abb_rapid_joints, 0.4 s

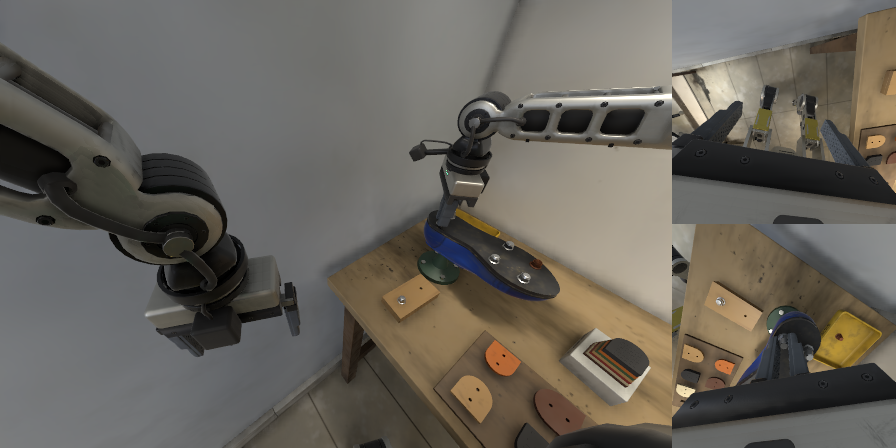R joints 115 59 -122 99 -79 78 149, 448 -324 163, 0 0 -100, 92 -40 0, 13. L joints 153 3 -139 133 -37 33 -111, 271 68 182, 0 0 -100, 0 -100 0, 110. Torso joints 412. Base. Camera 122 -17 491, 72 -15 -67, -21 -98 0
T_ROB_R: MoveAbsJ [115.4,59.4,-122.3,99.1,-78.9,78.2,148.7], vmax, fine, tool0;
T_ROB_R: g_MoveTo 12.7;
T_ROB_L: MoveAbsJ [153.0,2.5,-139.3,133.0,-37.0,32.8,-110.9], vmax, fine, tool0;
T_ROB_L: g_MoveTo 110.0;
Set_torso [411.9];
Set_base [0.0,0.0,0.0];

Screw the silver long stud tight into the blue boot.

T_ROB_R: MoveAbsJ [115.3,59.4,-122.3,99.1,-78.9,78.2,149.4], vmax, fine, tool0;
T_ROB_R: g_MoveTo 23.7;
